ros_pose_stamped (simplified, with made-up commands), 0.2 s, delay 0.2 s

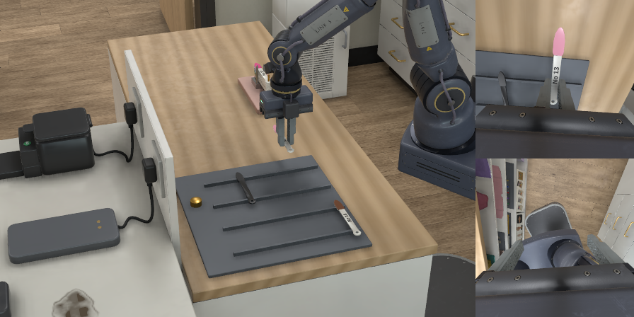R 251 -169 281, 0 0 -100, -31 -95 0, 110. L 304 443 81, -1 0 -100, -55 -84 0, 11. Base. Camera -667 1672 1000, 57 -63 -53, -75 -66 -2
right_pose: {position: {x: 0.2509, y: -0.1691, z: 0.2811}, orientation: {x: -0.988, y: 0.155, z: 0.002, w: 0.001}}
right_gripper: {position: 0.1100}
left_pose: {position: {x: 0.3042, y: 0.4433, z: 0.0813}, orientation: {x: -0.959, y: 0.284, z: 0.003, w: 0.000}}
left_gripper: {position: 0.0112}
base: {forward: 0.0000, left: 0.0000, turn_left: 0.000}

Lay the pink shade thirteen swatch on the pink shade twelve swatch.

right_pose: {position: {x: 0.2510, y: -0.1692, z: 0.2810}, orientation: {x: -0.988, y: 0.155, z: 0.002, w: 0.001}}
left_pose: {position: {x: 0.3778, y: 0.3782, z: 0.0993}, orientation: {x: -0.959, y: 0.284, z: 0.001, w: -0.001}}
left_gripper: {position: 0.0082}
